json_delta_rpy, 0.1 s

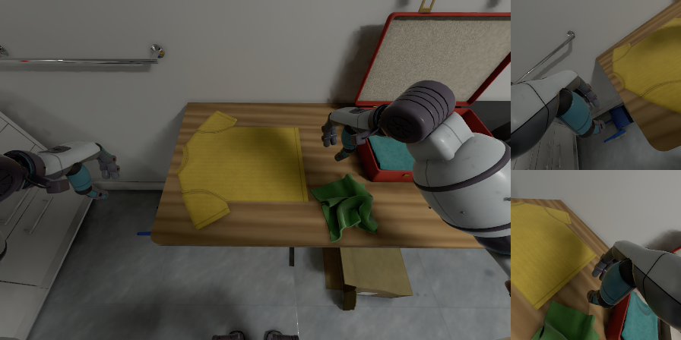R 585 -227 150, 0 -1 -100, 95 30 0, 35, tips 22 30 153, 30 85 154, 6 86 154. L 461 374 163, -1 1 -100, -100 0 1, 36, tips 22 -30 153, 30 -86 155, 6 -86 154. Base. Head 0 56. Camera 187 0 630, 56 0 -83, 0 -100 0

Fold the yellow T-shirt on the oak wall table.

{"right": {"rotation": {"roll": 0.1, "pitch": 0.2, "yaw": 0.3}, "grip": 0.31}, "left": {"grip": 0.31}}
